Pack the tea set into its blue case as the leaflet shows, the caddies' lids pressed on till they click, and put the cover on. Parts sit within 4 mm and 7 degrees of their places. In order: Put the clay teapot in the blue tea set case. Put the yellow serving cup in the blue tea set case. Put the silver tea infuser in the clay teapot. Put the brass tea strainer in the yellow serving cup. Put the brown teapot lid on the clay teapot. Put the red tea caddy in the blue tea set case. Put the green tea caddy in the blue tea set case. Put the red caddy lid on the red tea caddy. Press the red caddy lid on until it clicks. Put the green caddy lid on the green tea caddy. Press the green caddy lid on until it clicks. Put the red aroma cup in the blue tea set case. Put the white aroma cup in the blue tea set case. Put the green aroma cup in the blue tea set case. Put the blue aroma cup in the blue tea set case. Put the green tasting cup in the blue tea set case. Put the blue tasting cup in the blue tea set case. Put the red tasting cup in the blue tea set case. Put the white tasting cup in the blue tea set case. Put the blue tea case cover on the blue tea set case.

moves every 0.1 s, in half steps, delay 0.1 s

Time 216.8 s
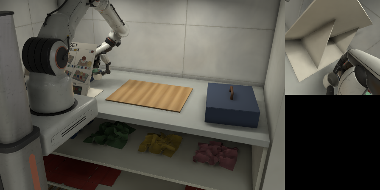C523 R428629623497600499401497484025t524534654i524597656m509563592r485560582l469559574e437518547

R421498543501482502500
R437502534503488500500
R458508522503494500500
R478510511501496502500
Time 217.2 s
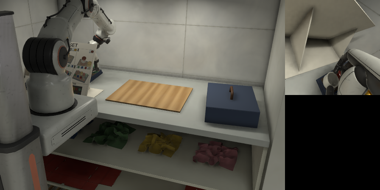C523 R411630633498600498404498471025t524534654i524597656m509563592r485560582l469559574e430528553

R493506504
hold
hold
hold
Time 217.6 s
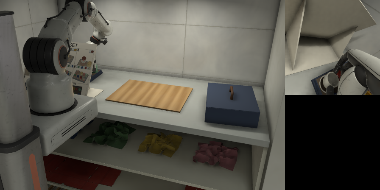C523 R410631633497600498405497470025t524534654i524597656m509563592r485560582l469559574e430530553

hold
hold
R505496496
hold
hold
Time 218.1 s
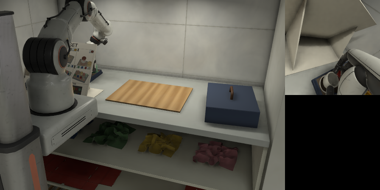C523 R411631633497600499405497470025t524534654i524597656m509563592r485560582l469559574e430529553

R502498499
hold
hold
R497502500
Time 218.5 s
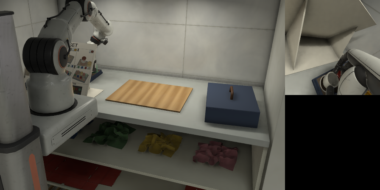C523 R411631633497600499405497470025t524534654i524597656m509563592r485560582l469559574e430530553

R496508501
R497514500
R499518498
R500516497
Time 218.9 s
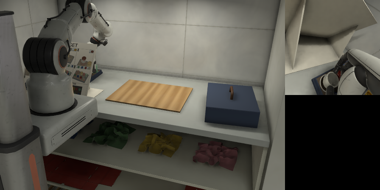C523 R410634634497600498405497470025t524534654i524597656m509563592r485560582l469559574e430532554

R502514499
R502512499
R500508497t500503499i500497499
Rt500501500i500499500
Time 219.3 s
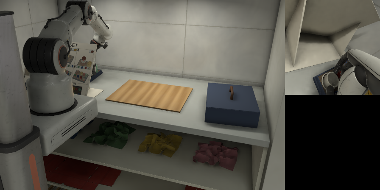C523 R410637634497600499405497470025t524533654i524597656m509563592r485560582l469559574e430534555

Rt500499500i500501500
Rt500499500
Rt500498500i500502500
Rt500498501i500503500
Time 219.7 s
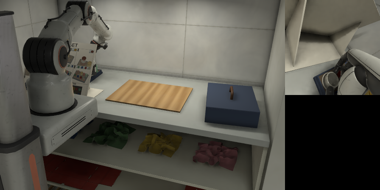C523 R410637634497600499405497470029t524531654i524599656m509563592r485560582l469559574e430534555

Rt499496505i499504503
Rt499497504i499503502
Rt499499502
R503500497t498499501i500501501m500500501r500500501l500500501
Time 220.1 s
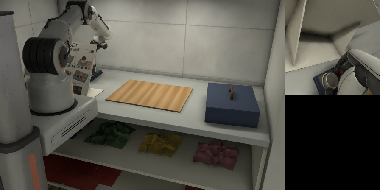C523 R410637634497600499405497470032t523529658i523603659m509563592r485560582l469559574e430534555

Rt497499500
Rr501500500
Rt498498501
hold
Rt500498501r499500500
R500496497
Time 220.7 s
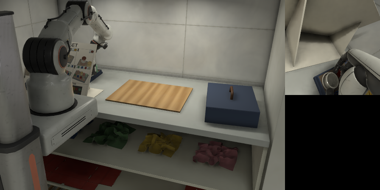C523 R410637634498600499405497470033t521529658i523604660m509563593r486559582l469559575e430534555

R500482497t501497501
R502464499501502502500
R507448499501508502500t502501499m500499505r500498504l501498503
R514444501500516500500t501502499m500499508r501496505l500499504
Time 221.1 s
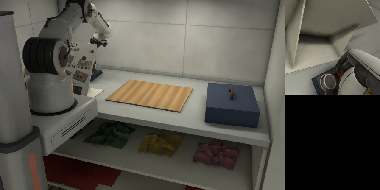C523 R411631634497600500404497473035t522527659i523604660m509562594r486559584l469558576e430529553

R519450505498528501500t500502499m500500508r501497505l500500504
R525462508498534501500m500500507r500498504l501498506
R526470509500536500500t500501500l501498504
R526472509500536500500m500500503r500500503l501498504
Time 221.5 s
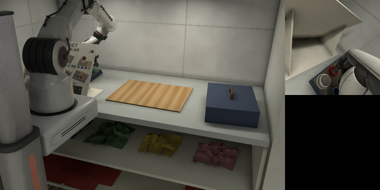C523 R415622636497600499400497496032t522529658i523603660m509562604r486555590l469556582e433520549

R525474508501536502500r500501502
R525476508503536500500r500501502
R524478506503536500500r500501502
R524478506503536500500r500501502
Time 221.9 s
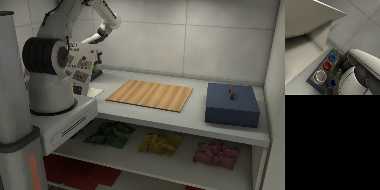C523 R420617639497600500403497524032t523530658i523603660m509562605r486556592l470555584e435511544

R525478508502536499500
R525476508502536499500
R525478508502536499500
R525478508502536499500
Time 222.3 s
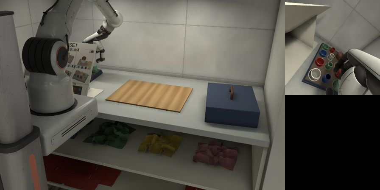C523 R426613641497600501414497550032t523530658i523603660m509562605r486557594l470555584e436504538

R525476508503536500500
R528474508503534500500
R529476510502530499500
R526480509502524499500
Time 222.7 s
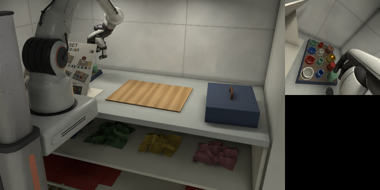C523 R432608643497600502429497571032t523530658i523603660m509562605r486557594l470555584e436498533

R522486508502518499500
R517492504502512499500
R508498501
hold
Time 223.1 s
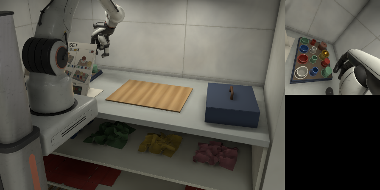C523 R435607645498600502437497577032t523530658i523603660m509562605r486557594l470555584e437497532

hold
R500498497500500500500
hold
Rt500497505i500505507m500500506
Rt501484514i502520516m499504529
Rt500469518i505534517m498534559
Rt497464511i506532509m499567560
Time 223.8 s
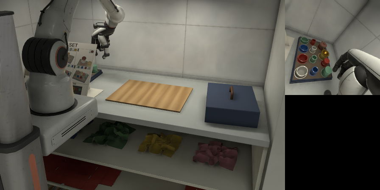C523 R435607645498600502437497577081t523505676i526634678m506580656r486557594l470555584e437497532

Rt500473502i508521500m502578537
Rt500488499i507509499m502545513
Rt500494499i504504499m501523501
hold
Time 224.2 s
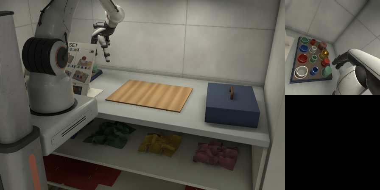C523 R435607645498600502437497577136t522485675i534649677m509645679r486557594l470555584e436497532

Rm500506499
hold
R502494496500502500500t500504501i500493501m500496500
R511480491500506500500t500509502i500487501m500490500
